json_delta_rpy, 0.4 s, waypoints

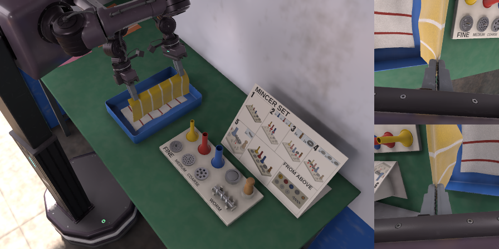R 444 -294 196, -9 -41 -91, 20 89 -42, 2. L 232 -242 196, -9 -41 -91, -20 -89 42, 2. Base. Camera -347 -1009 1267, 45 39 -80, 64 -77 -1

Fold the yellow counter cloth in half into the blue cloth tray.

{"right": {"position": {"x": 0.6, "y": 0.3, "z": 0.1}, "rotation": {"roll": 0.0, "pitch": -0.1, "yaw": 0.0}}, "left": {"position": {"x": -1.6, "y": 0.1, "z": -0.5}, "rotation": {"roll": 0.0, "pitch": 0.2, "yaw": -0.2}, "grip": 0.03}, "base": {"forward": 0.0, "left": 0.1, "turn_left": 0.0}}
